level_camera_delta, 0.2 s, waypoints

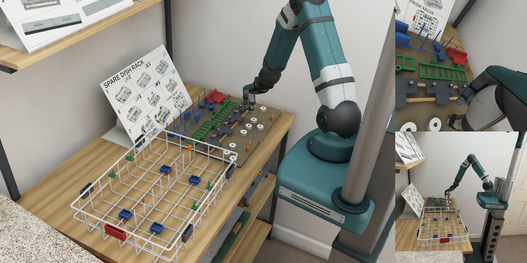R 210 890 1399, -1 100 0, -31 0 95, 11, tips 15 28 124, 15 65 126, 7 44 74. Base. Camera 998, 0 58 81, 100 0 0

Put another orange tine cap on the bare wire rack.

R547518525501511499501t500500500i499500500m500500499 B500500500
